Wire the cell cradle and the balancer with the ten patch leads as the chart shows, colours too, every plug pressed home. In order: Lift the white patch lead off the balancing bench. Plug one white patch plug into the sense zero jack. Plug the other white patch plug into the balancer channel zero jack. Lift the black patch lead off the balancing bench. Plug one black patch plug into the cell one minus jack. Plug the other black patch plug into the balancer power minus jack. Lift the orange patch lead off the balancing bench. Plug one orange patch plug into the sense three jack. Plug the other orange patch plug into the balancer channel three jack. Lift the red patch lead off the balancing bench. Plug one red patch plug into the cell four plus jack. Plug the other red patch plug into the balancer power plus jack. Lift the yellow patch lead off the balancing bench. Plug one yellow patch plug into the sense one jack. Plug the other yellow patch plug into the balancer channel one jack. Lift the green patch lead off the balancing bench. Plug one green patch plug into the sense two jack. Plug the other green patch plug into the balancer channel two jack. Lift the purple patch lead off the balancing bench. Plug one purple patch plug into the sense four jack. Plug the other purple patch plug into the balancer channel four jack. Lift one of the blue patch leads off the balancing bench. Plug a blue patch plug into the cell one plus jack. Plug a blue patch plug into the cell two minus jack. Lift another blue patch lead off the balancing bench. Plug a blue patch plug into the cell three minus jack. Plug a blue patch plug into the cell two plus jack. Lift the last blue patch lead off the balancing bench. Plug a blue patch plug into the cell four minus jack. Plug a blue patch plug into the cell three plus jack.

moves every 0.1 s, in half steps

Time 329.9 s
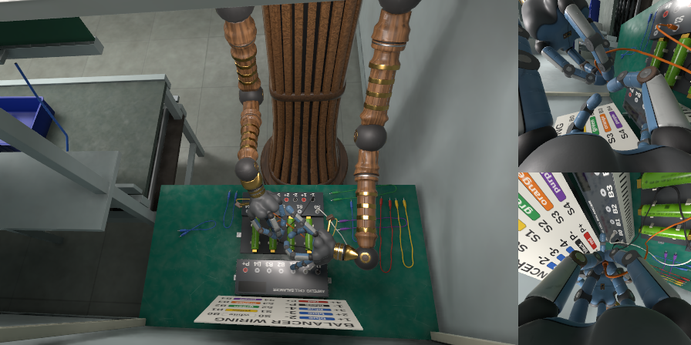C566 R481797312531570436588504547006t500489680i512499680m498514681r487501680e460777458 L492795306407523529537553576022t500520663i647500657m500479663r355500658e569752386

R500498500502500500500t499514492 L518494497510488494500i500500499
R496502492506496504500t499514492 L512506499514482489500i498500502
R493506482510492506500 L516510499515476487500
R489510470516486509500 L522512499515472485500i499500501
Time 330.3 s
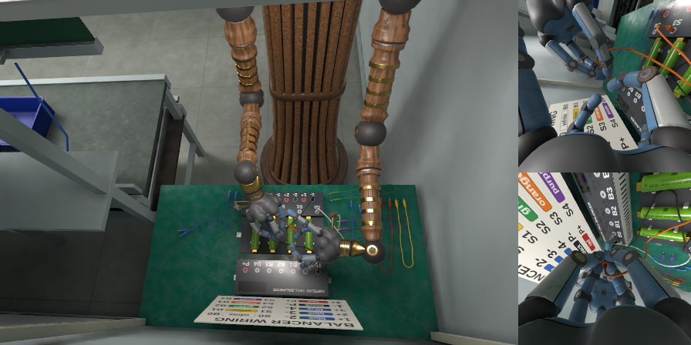C566 R481798310531573440587504550006t500489680i512499680m498514681r487500680e461777453 L496795304406528519530542586021t500520663i647500657m500479663r354500657e570758394

R486512463523482511500 L526514499517472485500
R486512459525482513500t499515491m503476485r521497487 L528516501517472485500
R486512459525482513500t499517490i479509487m503473483r524497485 L532516503515472485500i503500497
R484512459527480515500t499519488i476509484m504471480r526498483 L536516504515472485500
